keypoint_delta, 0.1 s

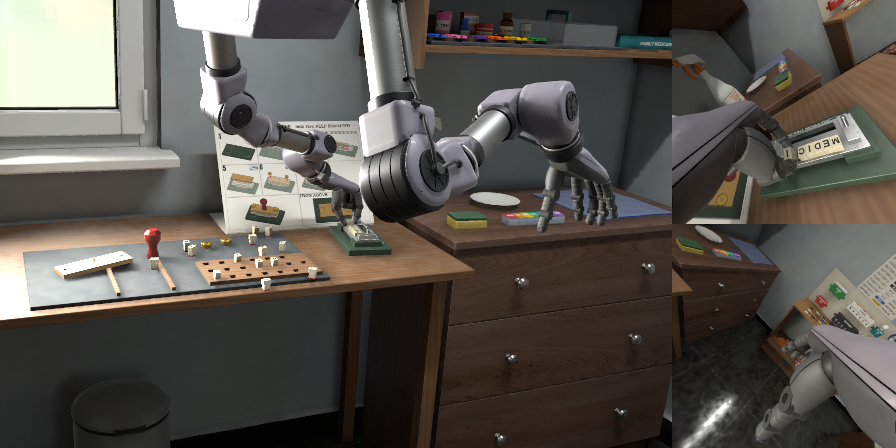R 400 342 1219, 0 100 0, 78 0 62, 96, tips 15 -12 123, 26 105 124, 5 106 125, -16 106 122, -40 102 103. L 64 558 1882, 16 99 4, -84 16 -52, 4, tips 16 -34 124, 22 -62 125, 5 -44 63, -12 -43 56, -28 -40 51. Base. Camera 1413, 2 29 96, 100 -6 0

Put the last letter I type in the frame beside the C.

R500500500 L519503504474499494467506490t501490497i499510497r500500500l500500500
